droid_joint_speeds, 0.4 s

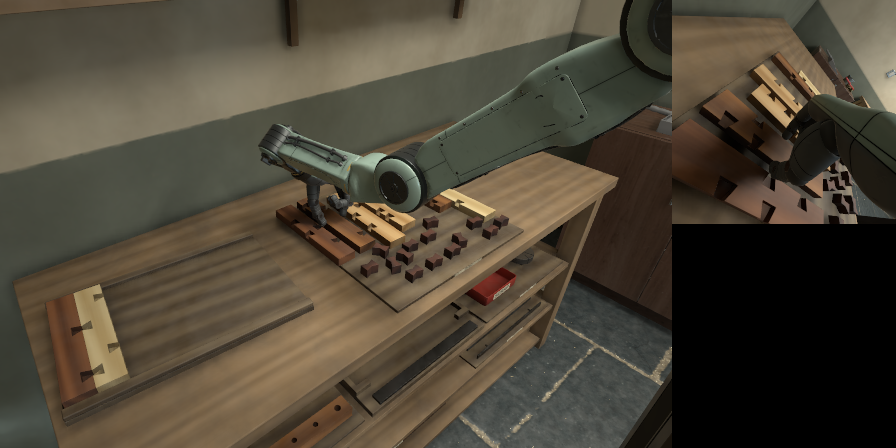R joints 1 41 49 -38 -103 91, 675 -130 43, -17 0 -98, -16 -99 3, 27, tips 20 25 148, 19 91 150, 8 53 90, -13 48 80. Torso joints 676. Base. Camera 38 557 649, 56 -61 -56, -74 -67 0

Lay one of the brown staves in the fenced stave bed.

[0.02, -0.01, -0.01, 0.00, 0.02, -0.01, 0.67, 0.001, -0.016, -0.001, 0.000, 0.007, 0.000, 0.000, 0.000, 0.000, 0.000, 0.000, 0.000, 0.000, 0.000, 0.000, 0.000]
